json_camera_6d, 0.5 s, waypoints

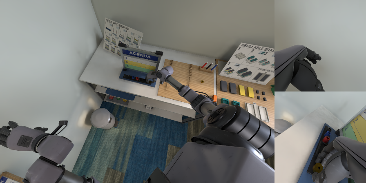R 120 -92 946, 1 40 92, -94 -31 14, 22, tips 15 27 125, 22 63 126, 5 63 125, -11 40 66, -27 37 60. L -475 159 446, -66 5 75, 72 36 60, 96, tips 15 12 123, 26 -105 124, 5 -106 125, -16 -106 122, -40 -102 103. Base. Camera 869, 0 -40 -92
{"right": {"position": [0.120, -0.092, 0.946], "rotation": [-0.344, 0.863, -0.371, -0.939, -0.314, 0.141], "gripper": 0.022, "thumb": [0.015, 0.027, 0.125], "index": [0.022, 0.063, 0.126], "middle": [0.005, 0.063, 0.125], "ring": [-0.011, 0.040, 0.066], "little": [-0.027, 0.037, 0.060]}, "left": {"position": [-0.475, 0.159, 0.446], "rotation": [0.243, -0.932, 0.270, 0.715, 0.360, 0.599], "gripper": 0.096, "thumb": [0.015, 0.012, 0.123], "index": [0.026, -0.105, 0.124], "middle": [0.005, -0.106, 0.125], "ring": [-0.016, -0.106, 0.122], "little": [-0.040, -0.102, 0.103]}, "base": [0.000, 0.000, 0.000]}

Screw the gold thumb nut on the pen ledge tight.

{"right": {"position": [0.120, -0.093, 0.948], "rotation": [-0.835, 0.506, -0.219, -0.551, -0.762, 0.340], "gripper": 0.003, "thumb": [0.018, 0.056, 0.114], "index": [0.021, 0.047, 0.120], "middle": [0.005, 0.051, 0.120], "ring": [-0.011, 0.040, 0.061], "little": [-0.027, 0.037, 0.056]}, "left": {"position": [-0.475, 0.159, 0.445], "rotation": [0.243, -0.932, 0.269, 0.715, 0.360, 0.599], "gripper": 0.096, "thumb": [0.015, 0.012, 0.123], "index": [0.026, -0.105, 0.124], "middle": [0.005, -0.106, 0.125], "ring": [-0.016, -0.106, 0.122], "little": [-0.040, -0.102, 0.103]}, "base": [0.000, 0.000, 0.000]}
